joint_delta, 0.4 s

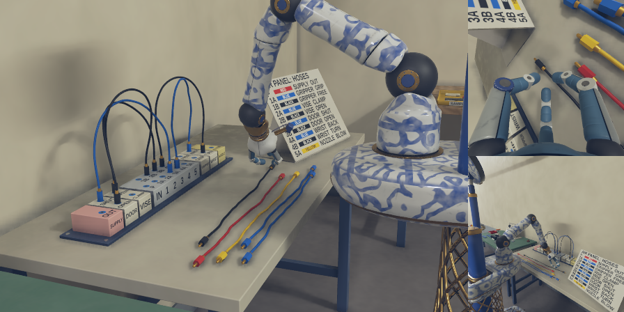R joints 10 53 -10 109 -82 36 -28, 459 -306 56, -2 -71 -71, 1 71 -71, 24, tips 0 -20 146, 18 10 146, -17 10 147. Torso joints 595. Base. Camera 110 1279 530, 27 -92 -27, -96 -27 -3

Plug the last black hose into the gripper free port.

R538552485430501495475501t500500500i500501500m500500500 B500500500
